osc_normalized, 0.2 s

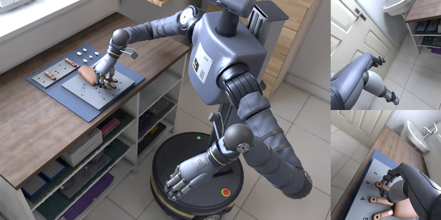R 466 -195 58, 1 1 -100, 88 48 2, 13, tips 15 32 124, 24 59 125, 6 60 125, -10 43 56, -22 41 51. L 350 458 232, 0 0 -100, -100 0 0, 96, tips 15 12 123, 21 -106 124, 4 -106 125, -13 -107 122, -28 -104 102. Base. Camera 622 866 1032, -27 -63 -73, -95 31 8

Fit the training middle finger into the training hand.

[0.005, -0.002, -0.055, -0.020, 0.008, -0.010, 1.00, 0.000, 0.000, 0.000, 0.000, 0.000, 0.000, 0.000, 0.000, 0.000, 0.000, 0.000, 0.000, 0.000, 0.000, 0.000, 0.000, 0.000, 0.000, 0.000, 0.000, 0.000, -1.00, 0.000, 0.000, 0.000, 0.000, 0.000, 0.000, 0.000, 0.000, 0.000, 0.000, 0.000, 0.000, 0.000, 0.000, 0.000, 0.000, 0.000, 0.000]
